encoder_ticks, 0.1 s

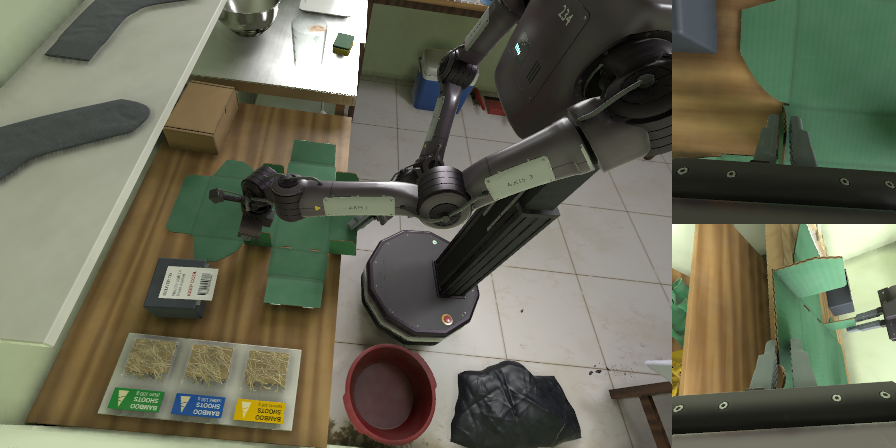R joints 12 15 -85 70 38 -2 -41, 403 101 5, 75 57 -33, 42 -3 91, 13. L joints 42 4 -15 39 -24 -63 30, 683 174 62, 26 -1 -97, -6 -100 0, 11. Torso joints 878. Base. Camera 527 607 824, -8 -53 -85, -100 -1 10
2180,2218,1076,2841,2480,2026,1579,13,2530,2091,1879,2495,1776,1335,2390,11,878,0,0,2048

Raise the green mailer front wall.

2181,2219,1076,2842,2477,2023,1580,12,2528,2091,1879,2500,1775,1332,2391,8,878,0,0,2048
